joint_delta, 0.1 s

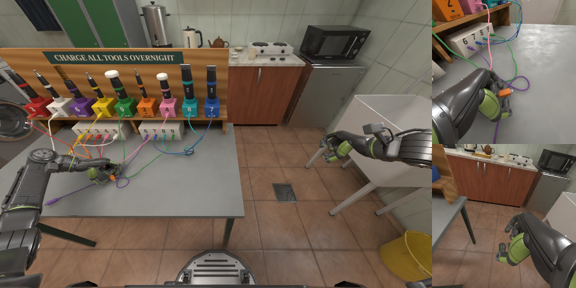R joints -9 127 -23 119 50 0 103, 439 -373 167, 16 43 -89, 96 -26 4, 16, tips 17 25 107, 17 69 108, 7 43 74, -10 40 66, -21 39 59. L joints 25 49 2 57 89 -95 -51, 427 446 1, -27 -39 -88, -78 62 -4, 15, tips 17 -26 107, 17 -68 107, 6 -43 75, -10 -41 66, -22 -39 60. Torso joints 387. Base. Head 0 46. Camera 102 0 557, 70 0 -72, 0 -100 0

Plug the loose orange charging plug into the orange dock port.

Rt499500500i500500500m500500500r500500500l500500500 L504498497496498501498494t500495500i500504501m500500500r500500499l501500499 B500500500 E499500
